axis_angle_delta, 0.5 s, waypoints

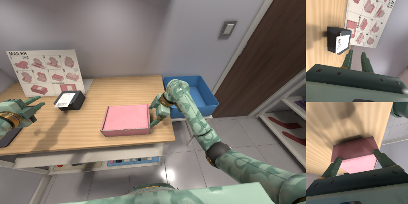R 445 -24 82, 1 52 -85, -100 1 0, 100. L 508 512 174, 95 0 -30, 30 0 95, 26. Base. Head -5 49. Camera 134 -7 545, 66 -5 -75, -8 -100 0

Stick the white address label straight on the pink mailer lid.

right position: 0.0 0.2 -1.1; rotation: -0.84 0.54 0.09 1.1; gripper: 10.0
left position: 0.9 -1.1 -8.0; rotation: -0.03 -1.00 -0.05 9.8
base: 0.0 0.0 0.0
